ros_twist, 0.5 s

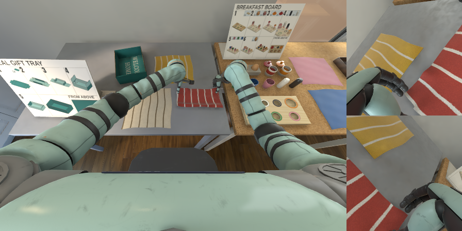R 546 -258 841, -20 1 -98, 98 0 -20, 43, tips 13 12 105, 17 67 105, 3 68 105. L 546 -35 841, -20 3 -98, -97 15 20, 47, tips 13 -10 104, 18 -69 105, 3 -70 106. Base. Head 0 60. Camera 98 -2 1403, 43 0 -90, 0 -100 0

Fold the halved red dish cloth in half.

right_twist: {linear: {x: -0.001, y: 0.000, z: -0.033}, angular: {x: 0.00, y: 0.00, z: 0.00}}
right_gripper: {position: 0.048}
right_thumb: {thumb_x: 0.000, thumb_y: 0.000, thumb_z: 0.000}
right_index: {index_x: 0.000, index_y: 0.000, index_z: 0.000}
right_middle: {middle_x: 0.000, middle_y: 0.000, middle_z: 0.000}
left_twist: {linear: {x: -0.002, y: 0.000, z: -0.034}, angular: {x: 0.00, y: 0.00, z: 0.00}}
left_gripper: {position: 0.048}
left_thumb: {thumb_x: 0.000, thumb_y: 0.000, thumb_z: 0.000}
left_index: {index_x: 0.000, index_y: 0.000, index_z: 0.000}
left_middle: {middle_x: 0.000, middle_y: 0.000, middle_z: 0.000}
cmd_vel: {linear: {x: 0.000, y: 0.000}, angular: {z: 0.000}}
head: {pan: 0.00, tilt: 0.00}
